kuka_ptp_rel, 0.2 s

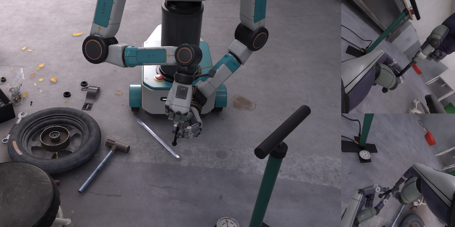R joints 42 21 -62 118 -7 -103 69, 454 -30 332, -16 -8 -98, 97 -19 -14, 0, tips 15 35 121, 16 62 122, 6 35 83, -9 31 75, -18 31 67. L joints 18 14 -57 72 61 55 43, 441 -32 267, 64 -76 -2, -76 -64 -1, 6, tips 15 -37 122, 23 -60 122, 6 -56 122, -8 -29 64, -17 -31 56. Torso joints 10. Camera 1444 -140 1216, -76 6 -65, 5 100 4

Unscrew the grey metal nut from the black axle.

R: PTP_REL {A1 3.06, A2 7.68, A3 -0.98, A4 2.75, A5 12.00, A6 14.07, A7 -14.21}
R: SET_middle({middle_x 0.7, middle_y -1.8, middle_z -3.5})
R: SET_ring({ring_x 0.1, ring_y -0.8, ring_z -2.9})
R: SET_little({little_x 0.9, little_y 0.0, little_z -3.8})
L: PTP_REL {A1 0.00, A2 0.02, A3 0.01, A4 0.05, A5 0.01, A6 -0.01, A7 0.00}
L: GRIP(0.0)
